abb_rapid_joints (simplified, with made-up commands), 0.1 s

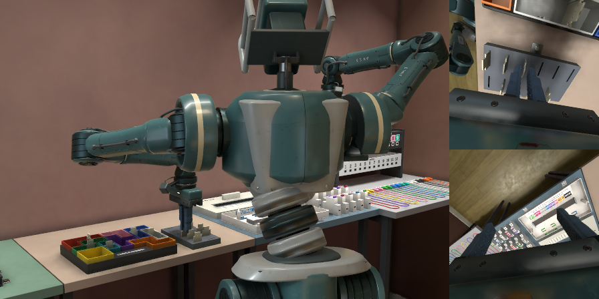R joints -19 132 30 112 -52 80 -143, 385 -288 317, 0 0 -100, 0 100 0, 110. L joints 75 49 -95 119 73 -80 4, 372 179 48, 0 0 -100, 92 39 0, 12. Torso joints 312. Base. Camera -1175 444 516, 96 -24 -15, -24 -97 0
T_ROB_R: MoveAbsJ [-19.2,132.0,29.9,112.0,-51.7,79.8,-143.3], v10, fine, tool0;
T_ROB_R: g_MoveTo 110.0;
T_ROB_L: MoveAbsJ [75.4,49.5,-95.4,118.8,73.4,-80.4,4.3], v10, fine, tool0;
T_ROB_L: g_MoveTo 12.0;
Set_torso [312.3];
Set_base [0.0,0.0,0.0];

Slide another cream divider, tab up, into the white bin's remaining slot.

T_ROB_L: g_MoveTo 0.3;
